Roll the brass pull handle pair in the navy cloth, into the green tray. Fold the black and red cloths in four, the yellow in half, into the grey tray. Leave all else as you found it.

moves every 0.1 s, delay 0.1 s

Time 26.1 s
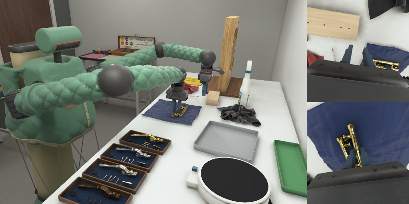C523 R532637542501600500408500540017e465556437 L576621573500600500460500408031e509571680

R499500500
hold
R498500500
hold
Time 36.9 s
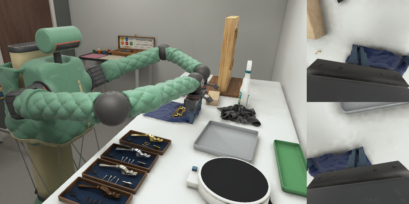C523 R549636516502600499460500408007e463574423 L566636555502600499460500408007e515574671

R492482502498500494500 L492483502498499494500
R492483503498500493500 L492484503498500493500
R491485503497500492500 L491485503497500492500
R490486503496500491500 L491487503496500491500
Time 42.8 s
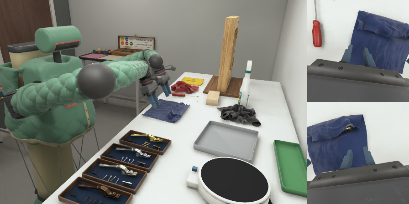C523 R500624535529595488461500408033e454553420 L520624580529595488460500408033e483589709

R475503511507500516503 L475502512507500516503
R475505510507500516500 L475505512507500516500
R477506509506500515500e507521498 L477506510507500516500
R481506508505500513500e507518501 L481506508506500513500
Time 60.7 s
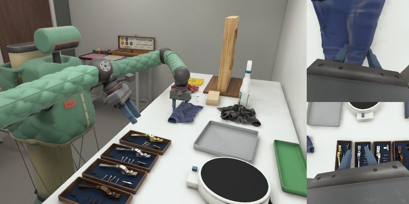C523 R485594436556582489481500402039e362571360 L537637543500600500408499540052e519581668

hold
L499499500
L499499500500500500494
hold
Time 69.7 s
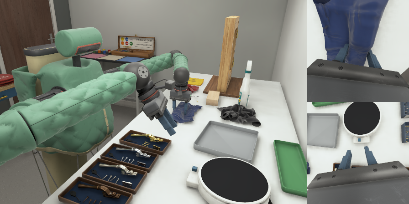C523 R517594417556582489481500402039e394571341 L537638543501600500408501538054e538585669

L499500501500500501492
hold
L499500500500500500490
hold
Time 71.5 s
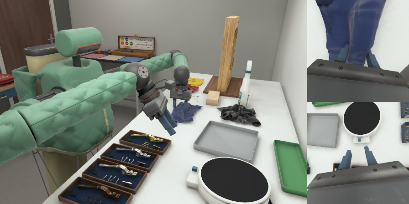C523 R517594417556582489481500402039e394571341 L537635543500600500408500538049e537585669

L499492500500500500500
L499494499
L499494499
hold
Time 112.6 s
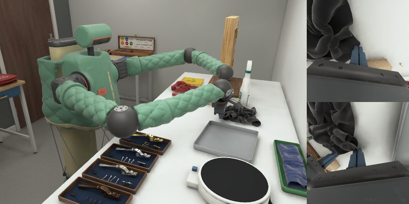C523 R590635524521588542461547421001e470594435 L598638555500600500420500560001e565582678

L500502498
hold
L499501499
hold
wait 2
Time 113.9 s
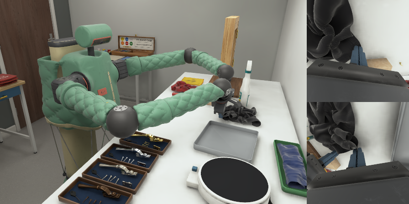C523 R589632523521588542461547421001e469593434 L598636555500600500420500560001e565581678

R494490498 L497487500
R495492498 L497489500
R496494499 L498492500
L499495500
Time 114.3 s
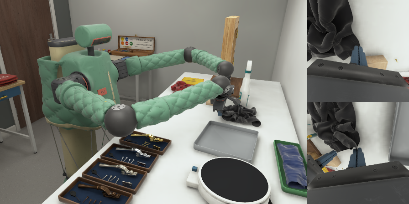C523 R587629523521588542461547421001e468591434 L598632555500600500420501560001e565580678

R498497500
hold
hold
L498498499500497500500
L498497499500494500507
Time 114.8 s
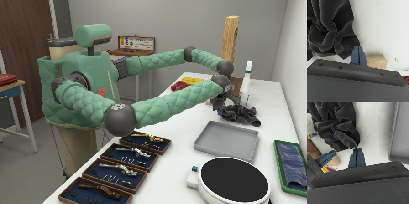C523 R587629523521588542461547421001e468591434 L598631555500600500420500560001e565579678

L499497499501490500500
L499496500501487500505e502499491
L498496499500486500500e501498494
L498496499500485500503
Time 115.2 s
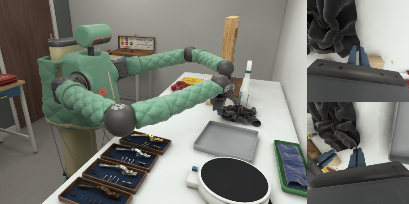C523 R587629523521588542461547421001e468591434 L598631555500600500411500545010e565578677

L499496500500485500500
L499496500500485500503
L499496499500485500500
L498497499500486500503
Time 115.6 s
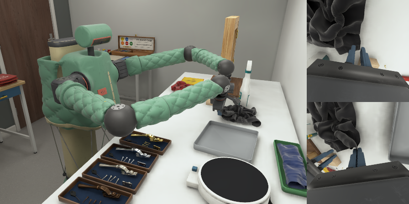C523 R587629523521588542461547421001e468591434 L598630555500600500403500524016e565577677

L499497499500486500500
L499497499500485500503e501498494
L499497499500485500500
L498497499500486499500
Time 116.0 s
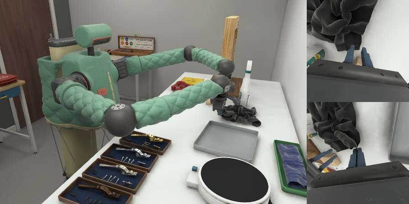C523 R587629523521588542461547421001e468591434 L598629555500600500400500503022e564576677

L498498500500486500500
L499497499500485500504
L499498499500485500500
L498498499500486500500
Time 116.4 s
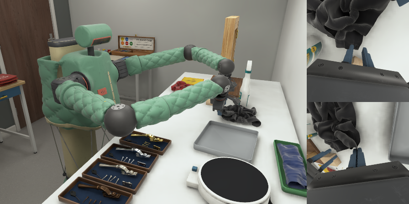C523 R587629523521588542461547421001e468591434 L598629554500600500402500482026e564576677

L498498500500486500500
L499498499500485500500e502500491
L499498499500485500500
L499498499500485500503
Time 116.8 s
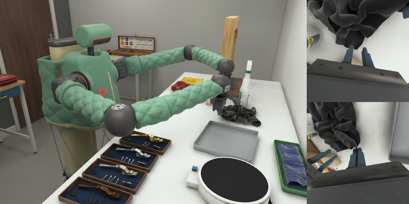C523 R587629523521588542461547421001e468591434 L598629554499600500406499465026e564575676

L499498499500484500500
L499498499500483500500
L498498499500483500500e502500491
L498498499500482500500
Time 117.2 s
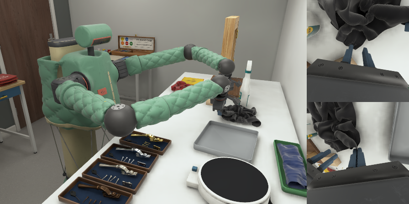C523 R587629523521588542461547421001e468591434 L598629554499600500419499442029e564574676

L499498498500481499500
L499499498500481499500
L499499498500481500500e502500491
L499499499500481500503
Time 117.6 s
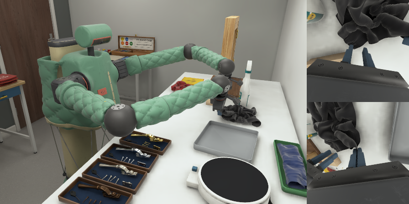C523 R587629523521588542461547421001e468591434 L598629553500600500438500422029e564573676

L499499499500481500500
L498500499500481500500
L498500498500482500500
L499500498500483500500e502500491
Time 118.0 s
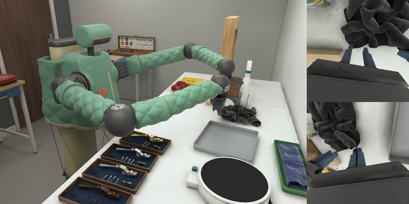C523 R587629523521588542461547421001e468591434 L598629553499600500458499409032e564572676

L499500499500484500500
L499500499500485500500
L498500499500486500500
L498500498500488500500
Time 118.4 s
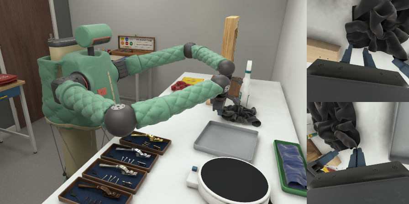C523 R587629523521588542461547421001e468591434 L598630553499600500483499402032e564571675

L498501498500490500500
L499501499500492500500
L499501500500494500500
L499502500500496500500
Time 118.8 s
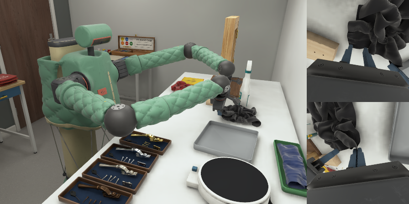C523 R587629523521588542461547421001e468591434 L598631552499600499495499400032e564572675

L498507499
L498510499e503505492
L499507500
L499501500
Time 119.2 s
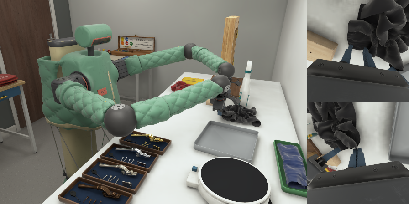C523 R587629523521588542461547421001e468591434 L598635552499600500496499400032e564572675

hold
hold
L499501500500499499500
L499503500
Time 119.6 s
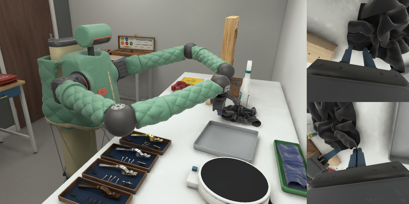C523 R587629523521588542461547421001e468591434 L598635552499600499497499400032e564572675

L499504500501499499500
L499503500
L499502499
hold
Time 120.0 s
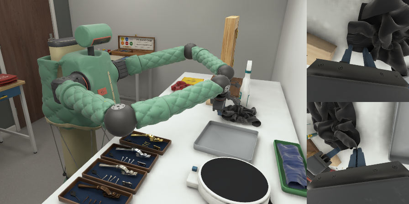C523 R587629523521588542461547421001e468591434 L598637552500600500497500400032e564573675

hold
L498498500
hold
L498499500
L499501500
L499502500
L499503500
hold
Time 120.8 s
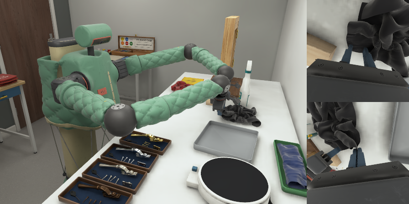C523 R587629523521588542461547421001e468591434 L598638552500600500497500400032e565573675

L499502499500500500496
hold
L499502498500500500490
L498502498500500500496
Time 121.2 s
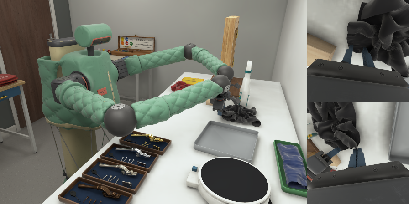C523 R587629523521588542461547421001e468591434 L598638552500600500497500400022e565574674

L498501497500500500490
L498501497500500500490
L499502497500500500495
L499502497
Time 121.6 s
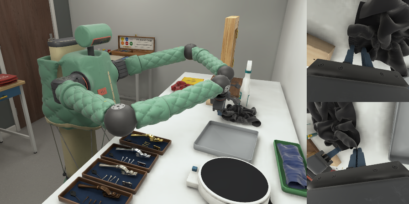C523 R587629523521588542461547421001e468591434 L598638551500600500497500400016e565574674

L499501497500500500490
L498501498
L498502498
L499502498500500500497
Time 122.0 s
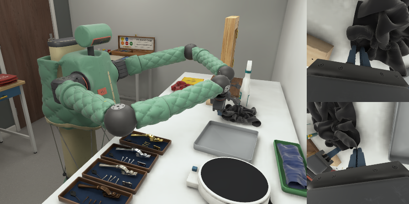C523 R587629523521588542461547421001e468591434 L598638550500600500497500400013e565574673

L499501497500500500494
L499501497500500500495
L499502497
L499502498
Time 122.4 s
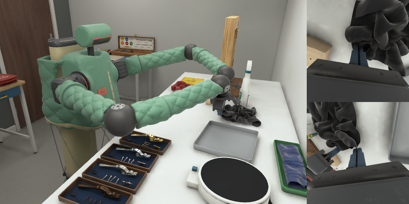C523 R587629523521588542461547421001e468591434 L598638549500600500497500400003e565574672

L498502498
hold
L499501499
hold
L499502500
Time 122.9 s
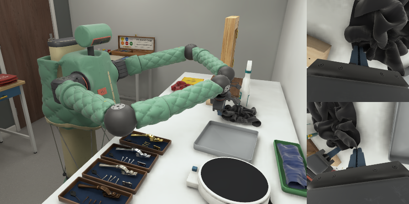C523 R587629523521588542461547421001e468591434 L598638549500600500497500400003e565574671

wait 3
R498496499 L498496500501500500500
R496494497 L497489500
R493490495 L495480500500501500500
R489485494499500500500 L493474500500502500500
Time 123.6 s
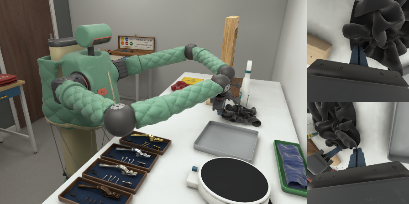C523 R586628522521588542461547421001e467590433 L597634549500600500497500400003e565572671

R484481492498500501500 L491472501500504500500
R480481489497500502500 L489472501500506500500e499492495
R478481488496500502500 L487473501500508500500e498490496
R478480488496500502500e492486496 L487474501501508500500
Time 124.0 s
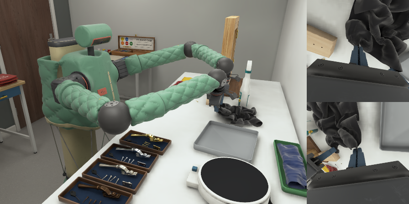C523 R579621518519590539460543419001e462586430 L593623549500600500489500401003e563567673

R479479489496500503500 L487476501501508500500
R480480490495500503500 L487476502500507500500
R480480490495500503500 L487478503500507501500
R480480491495500502500 L488478503500507500500
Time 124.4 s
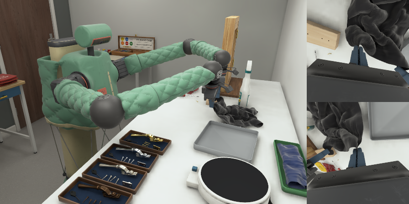C523 R571613513516593533458536417001e457578427 L588614550500600501478501402003e562564674

R481479492495500502500 L488478502500506500500
R481478491495500503500 L487477503500506500500
R482478492495500503500 L487477503500506500500
R482478492495500503500 L488477503500506500500e498493497
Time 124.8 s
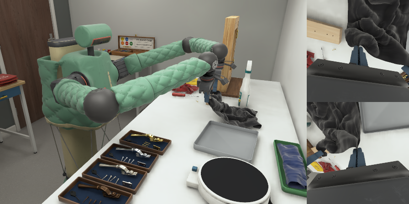C523 R563603509513596525457528414001e453572426 L583604551500600500469500405003e561561675

R483477493496500502500e495486501 L489477503500505500500
R483477492496500502500 L488476503500504500500
R483476492495500502500 L488477502500504500500
R484477493495500503500 L489477502500504500500
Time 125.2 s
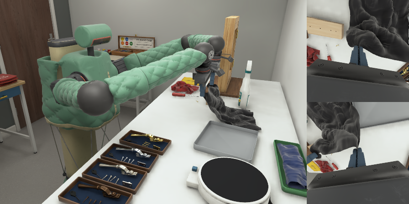C523 R557595506510597520456522413001e449565426 L579596552500600500463500407003e559557676

R487480494496500502500 L491480502500503500500
R491486496 L494486502500502500500
R495492498499500501500 L496492501
hold
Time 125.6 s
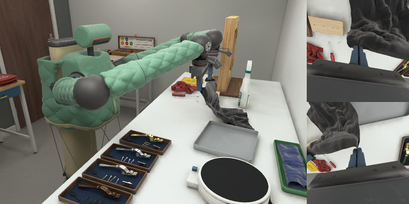C523 R553589505508598516456518412001e447562426 L577590553500600500460500408003e559555677

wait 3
R498498500
hold
R498498500
hold
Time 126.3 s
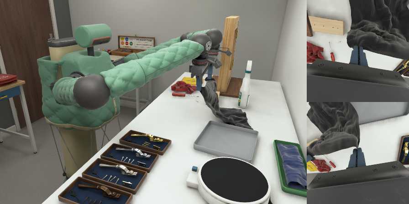C523 R553589505508598516456518412001e447562426 L577590553500600500460500408003e558555677

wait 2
R498493499 L499492500
R497485498 L499484499
R496476497e502491504 L499474498500501500500e499490489
R496470495499500500500 L499469497e498488488
